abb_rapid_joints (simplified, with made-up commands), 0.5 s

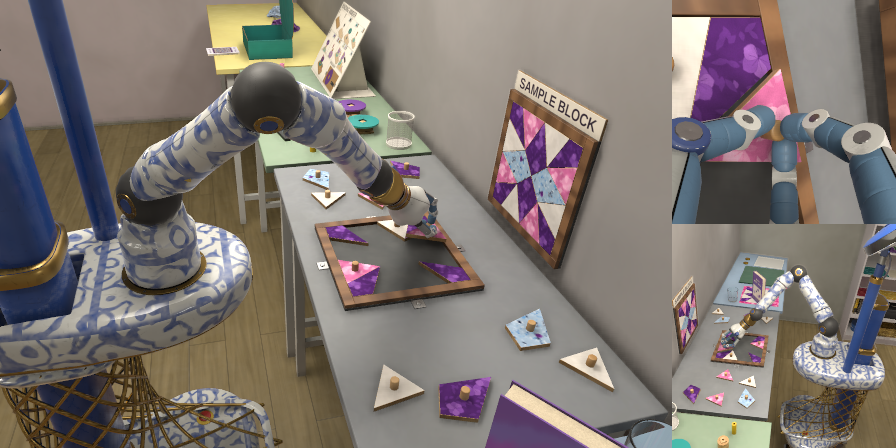R joints 47 45 52 117 35 -10 -18, 634 32 54, 67 29 -69, 66 -65 37, 8, tips 0 -16 146, 5 3 143, -12 7 147. Torso joints 499. Base. Camera 166 -861 685, 23 81 -55, 97 -26 2
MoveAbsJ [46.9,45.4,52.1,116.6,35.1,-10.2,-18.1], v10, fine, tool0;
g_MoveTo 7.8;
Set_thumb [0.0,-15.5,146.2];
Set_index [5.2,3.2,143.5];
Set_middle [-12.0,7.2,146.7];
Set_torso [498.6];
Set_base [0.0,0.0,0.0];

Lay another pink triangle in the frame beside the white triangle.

MoveAbsJ [48.2,47.4,52.9,116.5,34.2,-10.5,-17.9], v20, fine, tool0;
g_MoveTo 0.0;
Set_thumb [0.0,-10.6,144.1];
Set_index [4.5,3.2,143.3];
Set_middle [-7.7,0.7,143.6];
